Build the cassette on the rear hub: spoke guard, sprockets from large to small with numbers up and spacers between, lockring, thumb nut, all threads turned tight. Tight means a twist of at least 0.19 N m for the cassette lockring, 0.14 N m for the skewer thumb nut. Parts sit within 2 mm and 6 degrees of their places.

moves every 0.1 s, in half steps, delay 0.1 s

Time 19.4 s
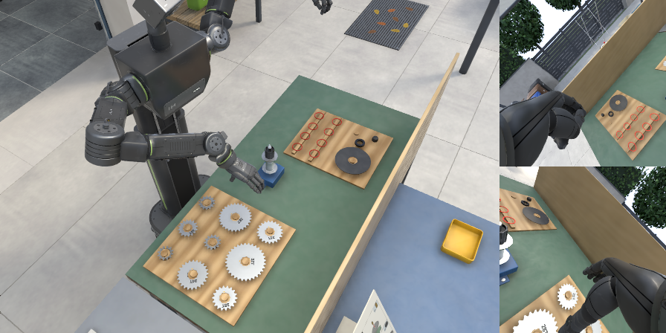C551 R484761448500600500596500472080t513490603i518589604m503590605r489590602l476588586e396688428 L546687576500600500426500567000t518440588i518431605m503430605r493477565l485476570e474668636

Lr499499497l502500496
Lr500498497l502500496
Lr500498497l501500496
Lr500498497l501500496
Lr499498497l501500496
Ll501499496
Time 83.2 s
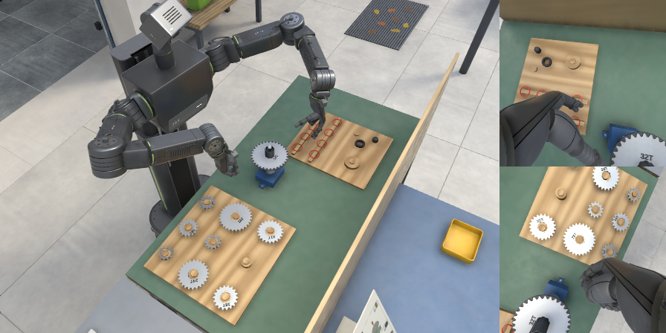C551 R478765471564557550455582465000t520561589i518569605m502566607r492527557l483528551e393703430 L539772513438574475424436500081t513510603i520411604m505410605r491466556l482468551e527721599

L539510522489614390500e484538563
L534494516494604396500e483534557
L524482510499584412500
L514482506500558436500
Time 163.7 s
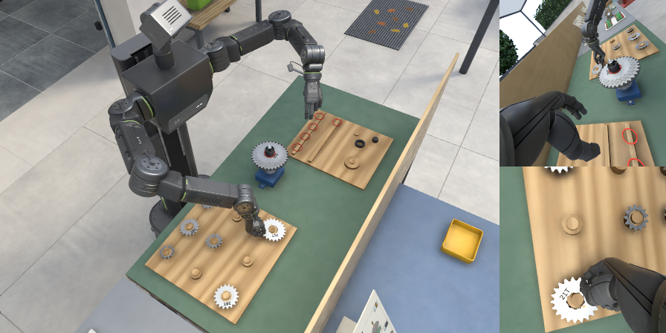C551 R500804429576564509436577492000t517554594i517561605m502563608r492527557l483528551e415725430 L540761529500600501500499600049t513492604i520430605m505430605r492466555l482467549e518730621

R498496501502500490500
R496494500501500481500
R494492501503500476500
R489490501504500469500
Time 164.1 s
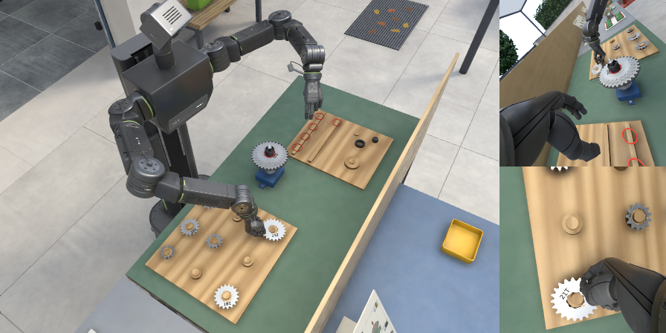C551 R500803429581558509442581493000t517555594i517560605m502563607r492527557l483528551e412725428 L540761529500600501500499600049t513492604i520430605m505430605r492466555l482467549e518730621

R489488501504500469500t501503498
R489482501504500473500
R491476500503500480500t502503498
R493468499m500498500
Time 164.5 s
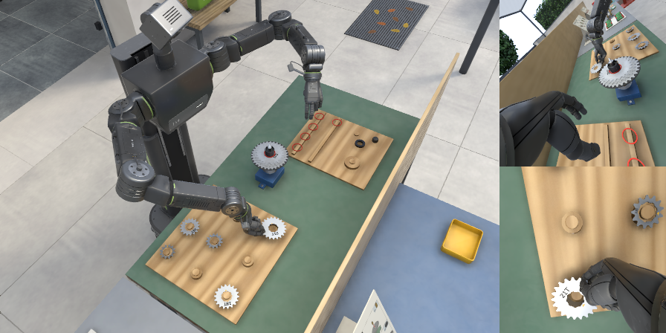C551 R499800429589545510456589495000t517554594i517561605m502561607r492527557l483528551e405726426 L540761529500600501500499600049t513492604i520430605m505430605r492466555l482467549e518730621

R496464500
R497472499
hold
R498492501
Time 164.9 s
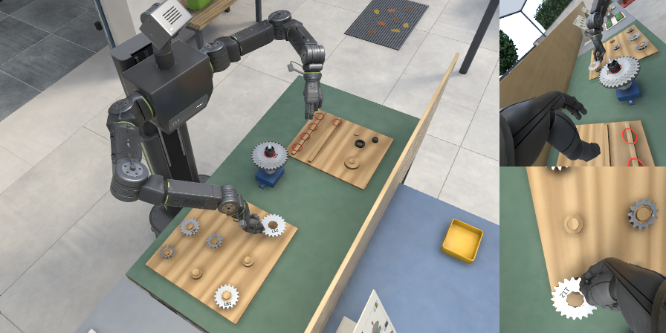C551 R499796429590543510457590495000t517554594i517561605m502561608r492527557l483528551e402724425 L540761529500600501500499600049t513492604i520430605m505430605r492466555l482467549e518730621

hold
hold
hold
R498490510500494500500
R500478521500488500500
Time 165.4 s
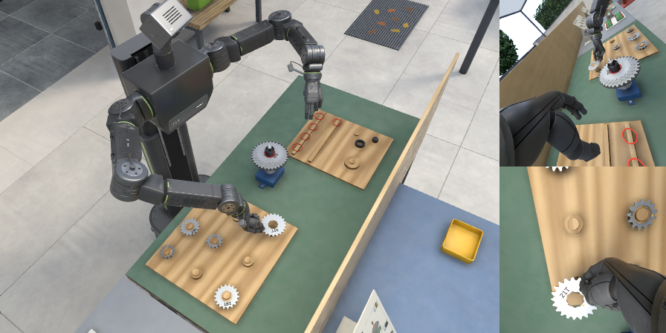C551 R499795429589543511457590495000t517554594i517561605m502561608r492527557l483528551e402724425 L540761529500600501500499600049t513492604i520430605m505430605r492466555l482467549e518730621

R499460537500478500500
R502444551500468500500
R503428564502460499500e497474504
R504420575502454499500e500474504
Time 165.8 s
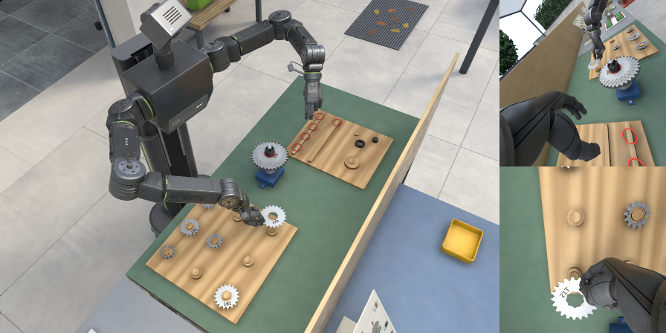C551 R499786438586544526458590487000t517554594i517561605m502561608r492527557l483528551e401721426 L540761529500600501500499600049t513492604i520430605m505430605r492466555l482467549e518730621

R506414579502450499500
R506412583502448499500
R506410583502448499500
R507410585501448497500
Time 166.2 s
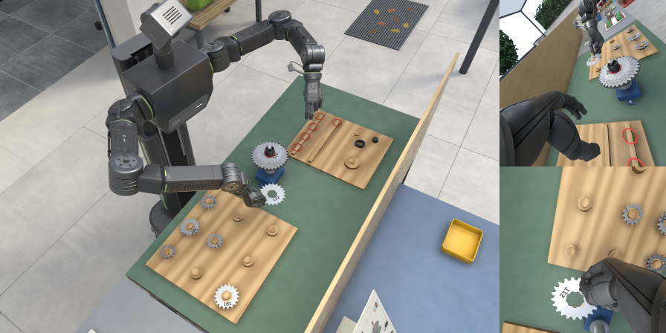C551 R500775449577543546463590478000t517554594i517561605m502561608r492527557l483528551e402717427 L540761529500600501500499600049t513492604i520430605m505430605r492466555l482467549e518730621

R508414587501448497500
R508418587502448499500
R505434590502456499500
R503452594502468499500
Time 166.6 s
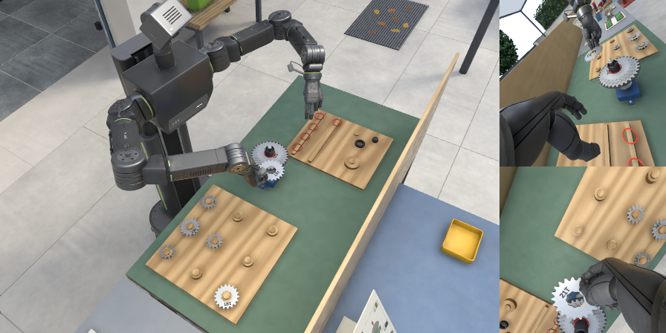C551 R501762464562543565470590469000t517554594i517561605m502561608r492527557l483528551e407714429 L540761529500600501500499600049t513492604i520430605m505430605r492466555l482467549e518730621

R499474600502480499500e535476520
R497492604
R495504598
R494516587500498500500
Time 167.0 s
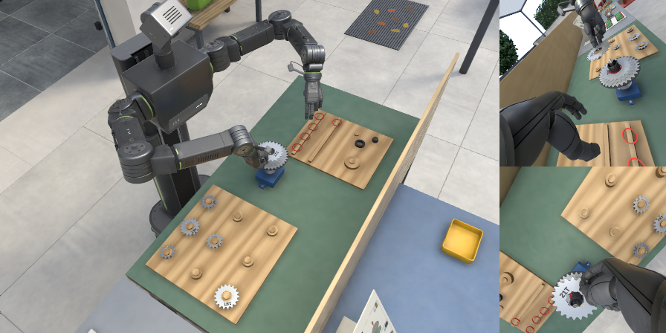C551 R501760482557543570473590467000t518554594i517561605m502561608r492527557l483528551e412710432 L540761529500600501500499600049t513492604i520430605m505430605r492466555l482467549e518729621

R495526562
R496534539
R496540518
R497538506
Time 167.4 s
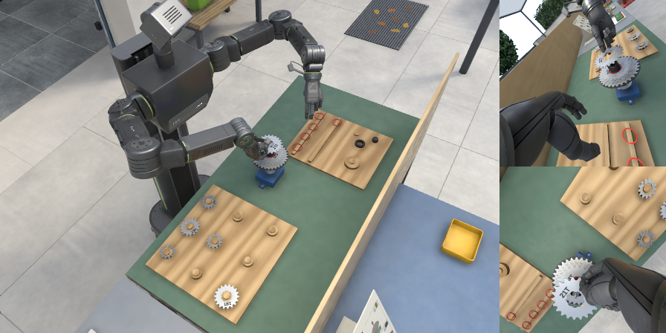C551 R501764488556543571473590467000t518554594i517561605m502561608r492527557l483528551e416710434 L540762529500600501500499600049t513492604i520430605m505430605r492466555l482467549e518729621

R496528502
hold
hold
hold
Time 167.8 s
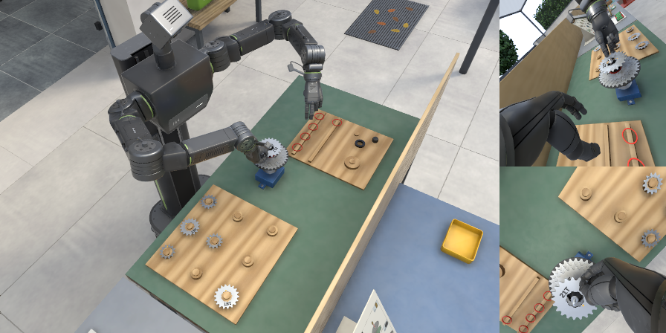C551 R501768488556543571473590467000t518554594i517561605m502561608r492527557l483528551e417712433 L540762529500600501500499600049t513492604i520430605m505430605r492466555l482467549e518729621

hold
hold
R497500499
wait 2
R496502497
R496506497501500497500
R496508497
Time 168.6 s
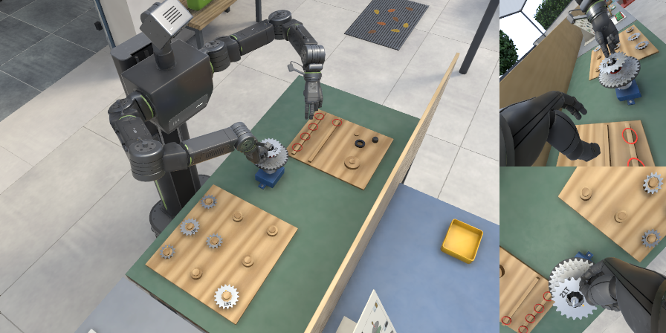C551 R501768488556543571473590467000t518554594i517561605m502561608r492527557l483528551e417712433 L540762529500600501500499600049t513492604i520430605m505430605r492466555l482467549e518729621

R497508499
R496506500
hold
R496502500
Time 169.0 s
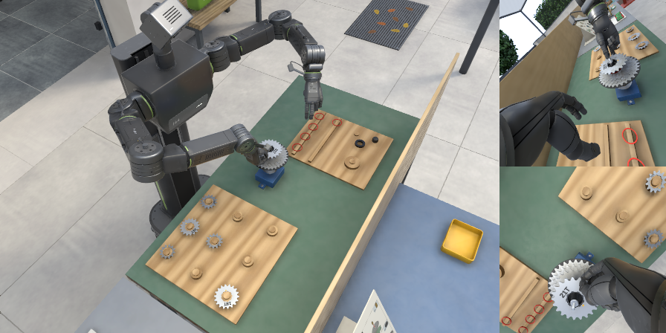C551 R501770488557542571474591467000t518554594i517561605m502561608r492527557l483528551e417713433 L540762529500600501500499600049t513492604i520430605m505430605r492466555l482467549e518729621

R496502497
hold
R499502498
hold
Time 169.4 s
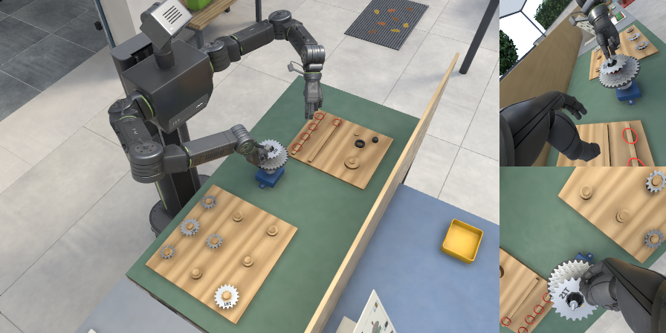C551 R501770488557542571474591467000t517554594i517560605m502560608r492527557l483528551e417713433 L540762529500600501500499600049t513492604i520430605m505430605r492466555l482467549e518729621

R498500501
R496500502
R494502501
R496502500
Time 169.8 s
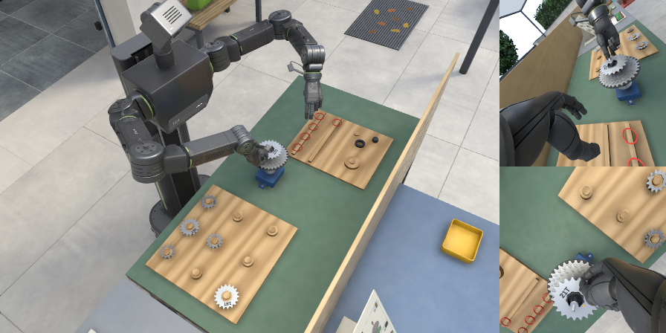C551 R501770488557542571474591467000t518554594i517560605m502560608r492527557l483528551e417713433 L540762529500600501500499600049t513492604i520430605m505430605r492466555l482467549e518729621

R495504498
R497504499
R497504499
hold
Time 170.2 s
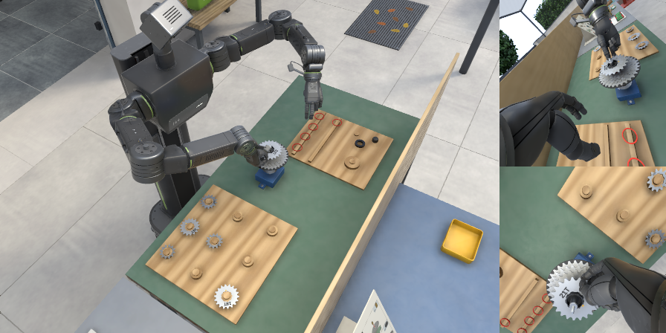C551 R501771488557542571474591467000t518554594i517560605m502560608r492527557l483528551e417714433 L540762529500600501500499600049t513492604i520430605m505430605r492466555l482467549e518729621

hold
hold
R498498501496502502500
R498496501494502506500
R499494503489500508500
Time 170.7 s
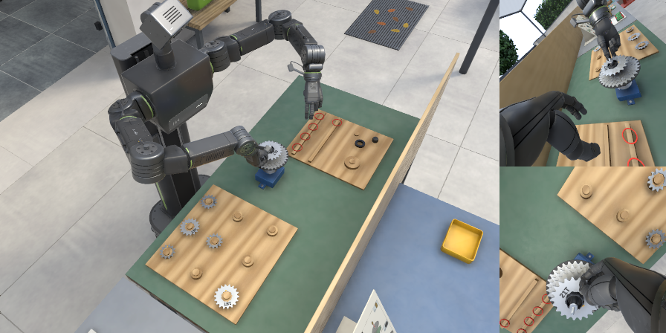C551 R501771488557543570473590466000t518554594i517560605m502560607r492527557l483528551e417713433 L540761529500600501500499600049t513492604i520430605m505430605r492466555l482467549e518729621

R500494504486500512500
R500494504486500512500
R499494503487500509500
hold
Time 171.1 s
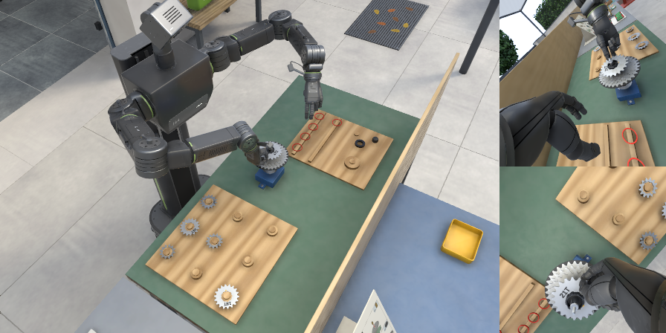C551 R502771488554552567467586460000t518554594i517560605m502560608r492527557l483528551e421710436 L540762529500600501500499600049t513492604i520430605m505430605r492466555l482467549e518729621

R496498502495500503500
R498498501
hold
hold
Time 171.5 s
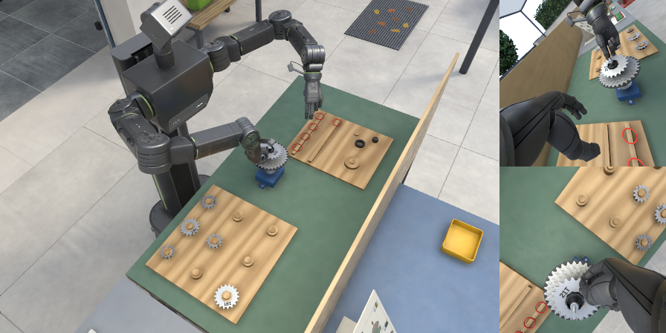C551 R502771488553554565466584458000t518554594i517560605m502560607r492527557l483528551e422709437 L540761529500600501500499600049t513492604i520430605m505430605r492466555l482467549e518729621

hold
Rt500502497i500510500m500510500
Rt499502497
Ri499511500m500510500
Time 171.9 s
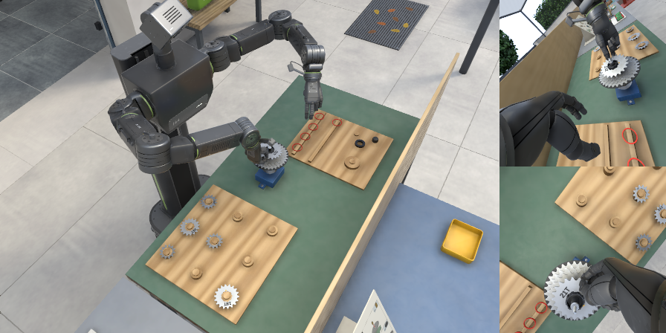C551 R502771489553554565466584458000t518555593i517565605m502566608r492527557l483528551e422709437 L540761529500600501500499600049t513492604i520430605m505430605r492466555l482467549e518729621

Ri500505500m500504500
Rt500499501i500499500m500502500
Rt501499501i500496500m499500500
Rm499498500
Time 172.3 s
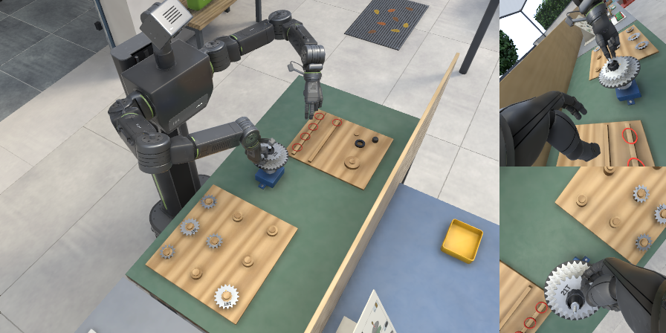C551 R502771489553554565466584458002t517556592i517571605m502570608r492527557l483528551e422709437 L540761529500600501500499600049t513492604i520430605m505430605r492466555l482467549e518729621

Ri500498500m499497500
Rm500497500
Rm501497500
hold
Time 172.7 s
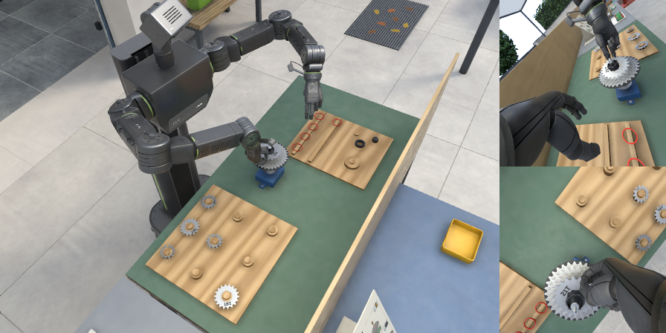C551 R502771488553554565466584458000t518555592i517569605m501568608r492527557l483528551e422709437 L540762529500600501500499600049t513492604i520430605m505430605r492466555l482467549e518729621

Rm501499499
Rm501500499
Rm501501499
Rm500501500
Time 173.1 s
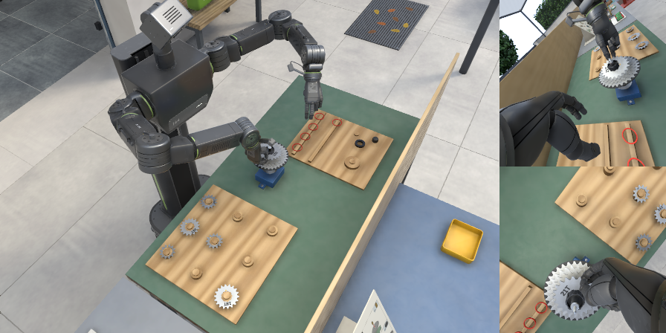C551 R502771489553554565466584458000t518555592i517569605m502568607r492527557l483528551e422709437 L540761529500600501500499600049t513492604i520430605m505430605r492466555l482467549e518729621

Rm499501501
R495498498m499501501 L498500501
R491500491m498501501 L506508508500496500500
R484500483i501499500 L517522518500490500500
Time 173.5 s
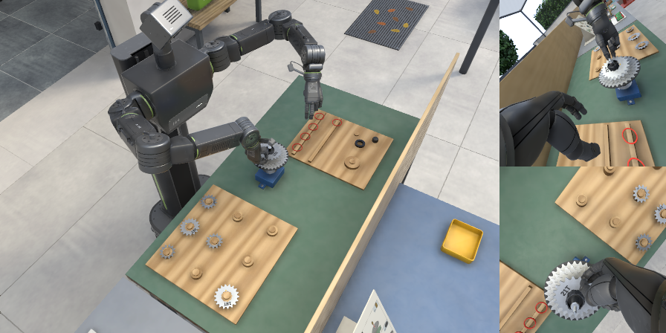C551 R502771488553554565466584458001t518555592i517569605m502569608r492527557l483528551e421709437 L540762529500600501500499600049t513492604i520430605m505430605r492466555l482467549e518729621

R479500477 L534540534499480498500
R475498475i500499500m501500500 L550558546499472498500
R471492470m501499499 L566574560499466498500
R467484463i499500500m501499499e459492483 L575586569497460499500
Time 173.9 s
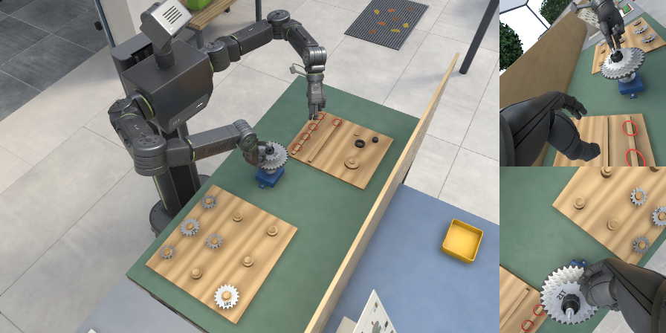C551 R499771485553554565466584458001t518555592i518568605m501569608r492527557l483528551e417709434 L546768534500600500490500599049t513492604i520430605m505430605r492466555l482467549e515732625

R458478452i500501500m501500499 L581592575499458498500
R448474441m501501499 L583594576499456498500
R439474433499502503500m501501498 L583594576499456498500
R435478428496504505500 L583594576498454496500
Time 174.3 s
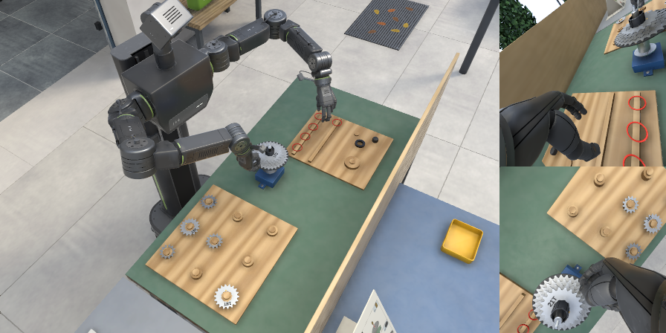C551 R493768477553554565466584458001t518555592i517568605m502569607r492527557l483528551e407708431 L559783545500600499467501595049t513492604i520430605m505430605r492466555l482467549e511734629

R441484436496506505500m501501499 L580590573498458496500
R451490451496506505500 L573582568498460496500
R471494470497504504500 L559566555501468497500
L544550540501476497500
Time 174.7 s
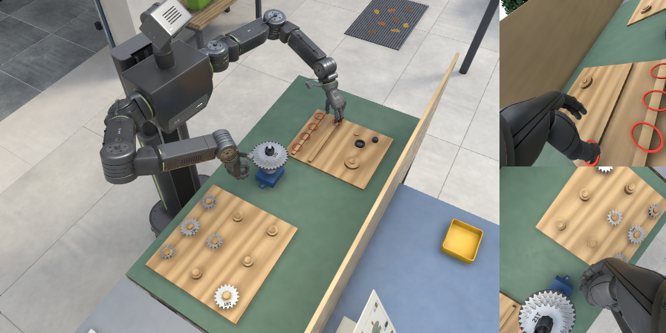C551 R484765468554556562463583457001t518555592i517569605m503570605r492527557l483528551e398708428 L572797557501600498447502585049t513492604i520430605m505430605r492466555l482467549e511735630

L527530524
R495500498
L503504505499496498500
hold
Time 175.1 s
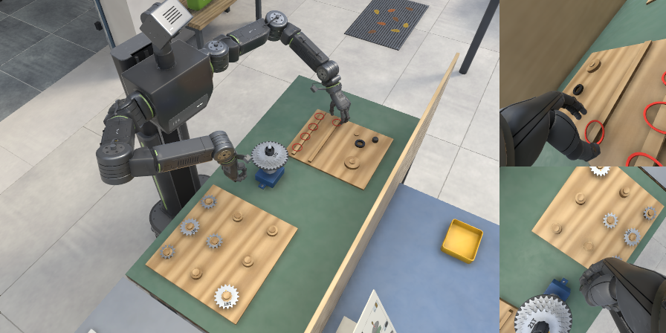C551 R483765466554557562462582457001t518555592i517569605m503570605r492527557l483528551e397708428 L577802561501600499441502580049t513492604i520430605m505430605r492466555l482467549e512735629

hold
hold
hold
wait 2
L497508499
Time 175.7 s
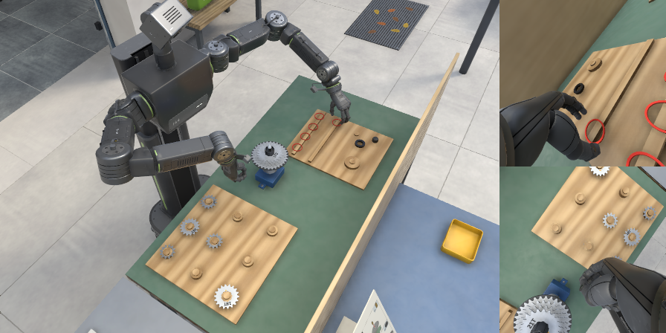C551 R483765466554557562462582457001t518555592i517569605m503570605r492527557l483528551e397708428 L577803561502600498440503580049t513492604i520430605m505430605r492466555l482467549e512735629

L496518497
L496528497
L496530497
L496522497
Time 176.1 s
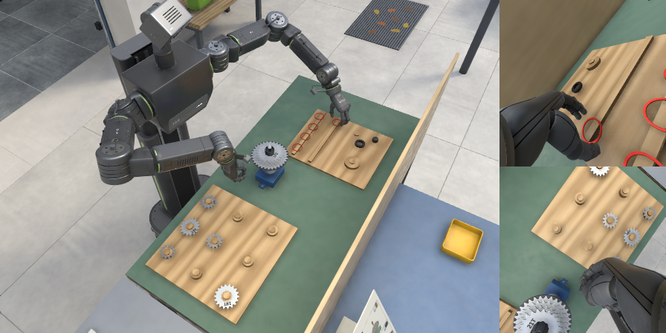C551 R483765466554557562462582457001t518555592i517569605m503570605r492527557l483528551e397708428 L577806560502600498440502580049t513492604i520430605m505430605r492466555l482467549e512736628

hold
hold
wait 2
Lt500494500i500505500m500505500
hold
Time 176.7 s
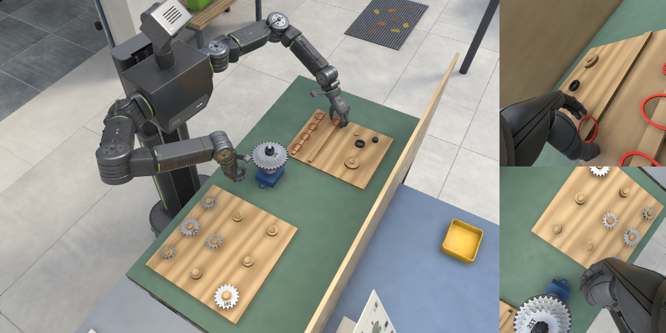C551 R483765466554557562462582457001t518555592i517569605m503570605r492527557l483528551e397708428 L577808560502600498440503580049t513491604i520430605m505430605r492466555l482467549e513736628

Li500505500m500505500
Li500501500m500501500
Lt500496500i500502500m500502500r500500498l501500499
Ll501500498
Lt500496500i500502500m500503500r500500497
Lt500496499i500503499l500500498
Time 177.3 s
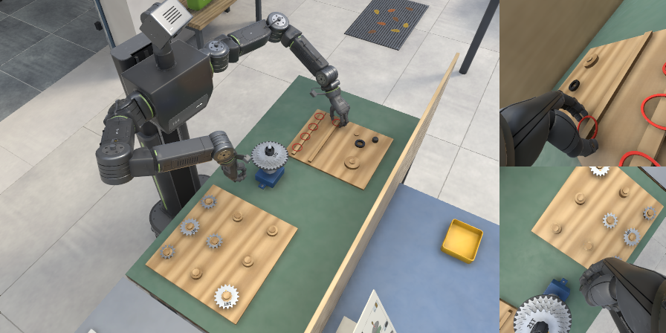C551 R483765466554557562462582457001t518555592i517569605m503570605r492527557l483528551e397708428 L577808560502600498440503580038t513485605i520435606m505435605r492466553l482467548e513736628

Lt500495499m500504499r500500498
Lr500499498
L496492500
L497480499
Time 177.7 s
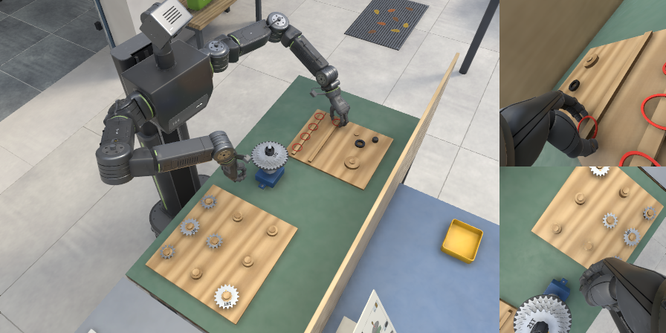C551 R483765466554557562462582457001t518555592i517569605m503570605r492527557l483528551e397708428 L577808560502600498440503580037t513486604i520436605m505436605r492465551l482467546e513736628

L497468499
L497462499
L497466499
hold
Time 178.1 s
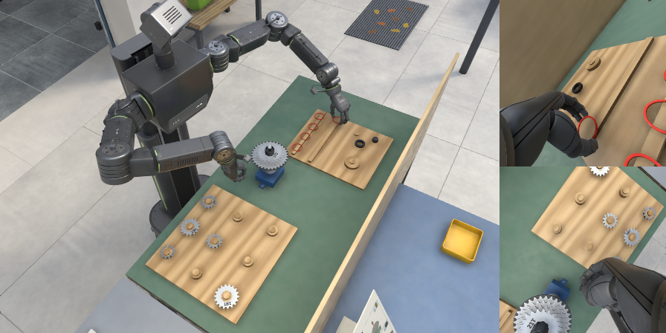C551 R483765466554557562462582457001t518555592i517569605m503570605r492527557l483528551e397708428 L576803560502600498440503580037t513486604i520436605m505436605r492465551l482467546e512736629

L498488501
hold
hold
hold
L486490491500506500500
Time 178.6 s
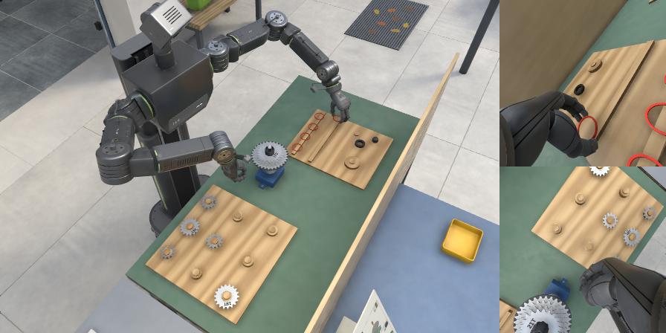C551 R483765466554557562462582457001t518555592i517569605m503570605r492527557l483528551e397708428 L577802560502600498440503580037t513486604i520436605m505436605r492465551l482467546e512735629

L474482480500510500500
L454468461502518499500
L437458445502524499500
L422448431502530499500
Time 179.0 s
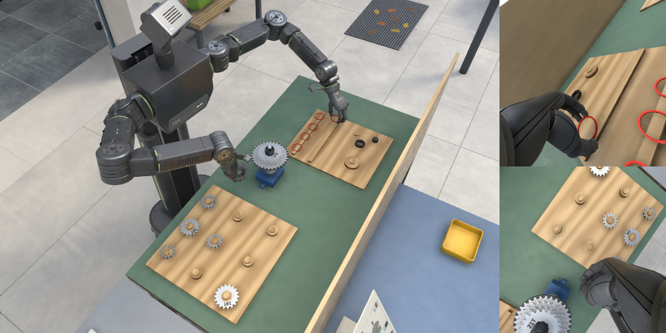C551 R483765466554557562462582457001t518555592i517569605m503570605r492527557l483528551e397708428 L571798555502600499446502584037t513486604i520436605m505436605r492465551l482467546e511735630

L411440423500534500500
L406436417501538502500
L402434414501540502500
L401432412502540499500
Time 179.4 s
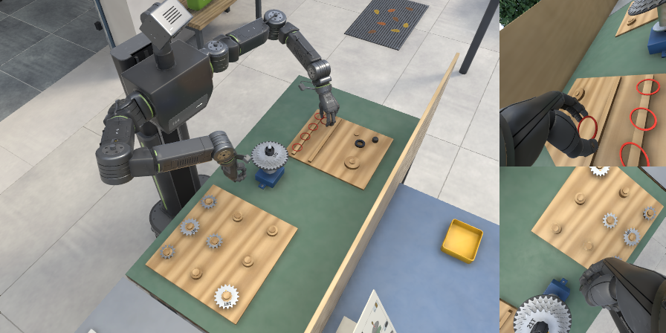C551 R483765466554557562462582457001t518555592i517569605m503570605r492527557l483528551e397708428 L557789543502600499463502593037t513486604i520436605m505436605r492465551l482467546e512734629

L398432412502540499500
L398432412500540500500
L399434413501540502500
Re503500501 L399432413501540502500e541484442
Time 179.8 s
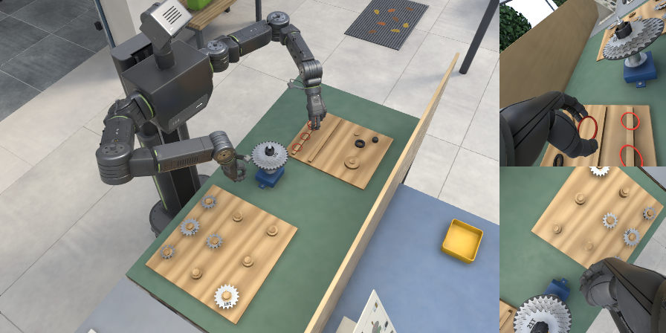C551 R483765466554557562462582457001t518555592i517569605m503570605r492527557l483528551e397708428 L542778529502600499484501599037t513486604i520436605m505436605r492465551l482467546e516734623

L399434413503540501500
L399432413502540499500
L399434413502540499500
L400438415500538500500
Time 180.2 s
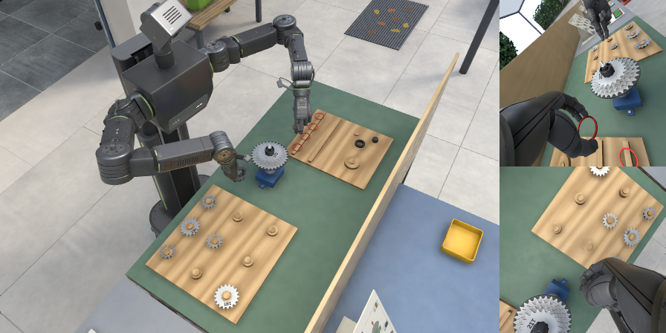C551 R483765466554557562462582457001t518555592i517569605m503570605r492527557l483528551e397708428 L527768515502600500506500600037t513486604i520436605m505436605r492465551l482467546e523730612

L403448416500536500500e537474403
L406466421500526500500e531476404
L412486425e525480412
L421504433e519488417
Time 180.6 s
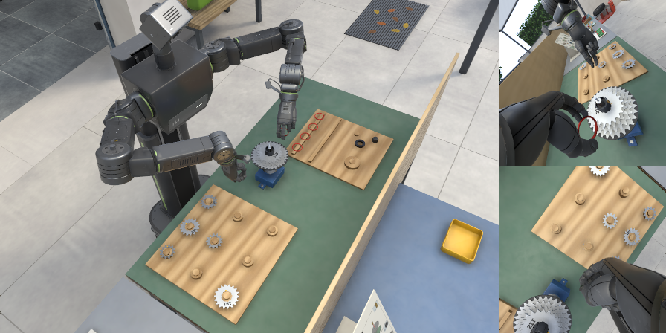C551 R483765466554557562462582457001t518555592i517569605m503570605r492527557l483528551e397708428 L512762502503600501522499598037t513486604i520436605m505436605r492465551l482467546e529727597

L434516445e513494427
R498498501 L452526462498502501500
L470536478
L484540491
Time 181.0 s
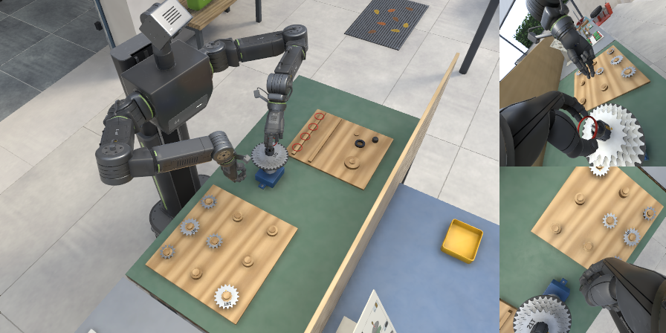C551 R483765466554557562462582457001t518555592i517569605m503570605r492527557l483528551e397708428 L504765494503600501523499597037t513486604i520436605m505436605r492465551l482467546e530726588

L492540498
L496528502
hold
hold
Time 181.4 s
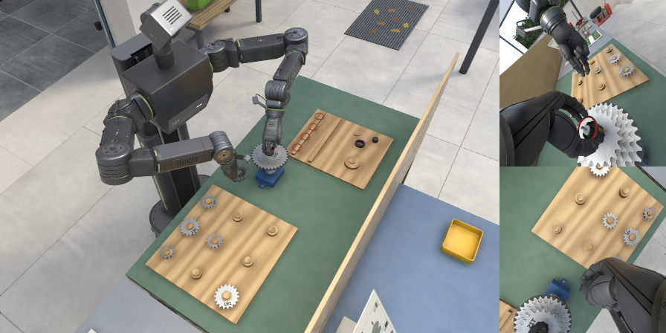C551 R483765466554557562462582457001t518555592i517569605m503570605r492527557l483528551e397708428 L503771494502600500523499597037t513486604i520436605m505436605r492465551l482467546e531729588

hold
hold
Lt501495499i499501500
hold
hold
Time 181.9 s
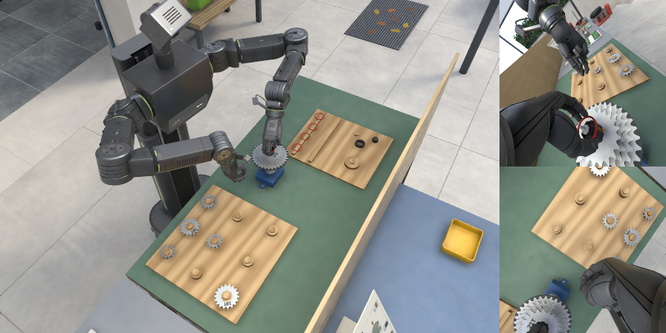C551 R483765466554557562462582457001t518555592i517569605m503570605r492527557l483528551e397708428 L503771494502600500523500597037t513485604i520436605m505436605r492465551l482467546e531729588

hold
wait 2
L500500504490500503500
L500502509478500505500
L502504512470500507500
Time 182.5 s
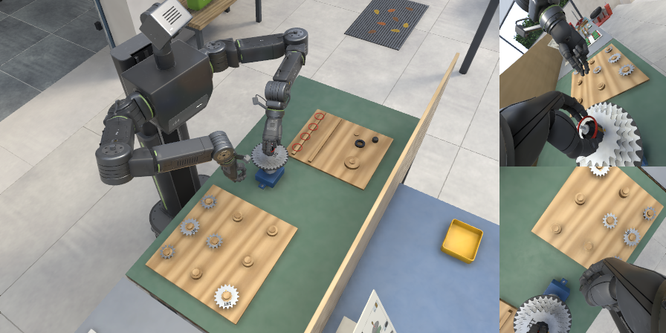C551 R483765466554557562462582457001t518555592i517569605m503570605r492527557l483528551e397708428 L503771494501600496523504597037t513485604i520436605m505436605r492465551l482467546e530730590

L502506512468500508500
L500506509476500506500
L500506504
L498504501
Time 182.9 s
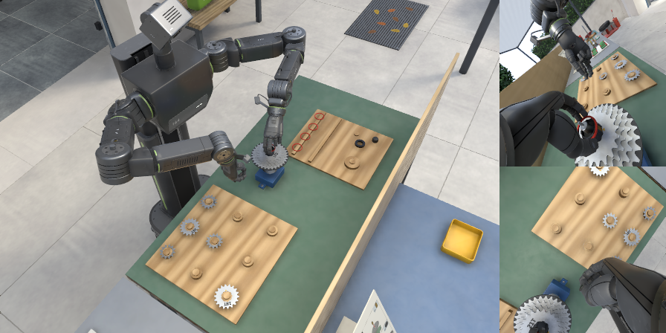C551 R483765466554557562462582457001t518555592i517569605m503570605r492527557l483528551e397708428 L504772495498598482523518596037t513485604i520436605m505436605r492465551l482467546e529733597

L498502496t499495500i500502500
L497502495
L497500495
L495500496508500498500
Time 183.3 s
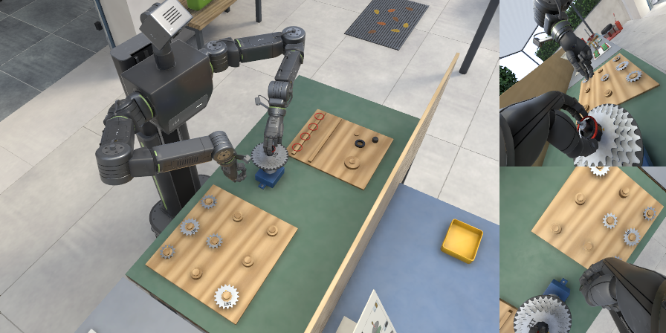C551 R483765466554557562462582457001t518555592i517569605m503570605r492527557l483528551e397708428 L504773495497598481523519596037t513486604i520436605m505436605r492465551l482467546e529734597

L495500496516500496500
L497502495522500495500
L497502495524500494500
L496502497518500495500
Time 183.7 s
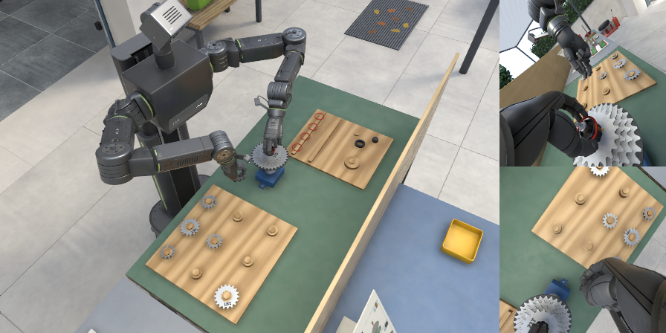C551 R483765466554557562462582457001t518555592i517569605m503570605r492527557l483528551e397708428 L504773494499599489523511597037t513486604i520437605m505437605r492465551l482467546e530732592

L498500501
hold
hold
hold
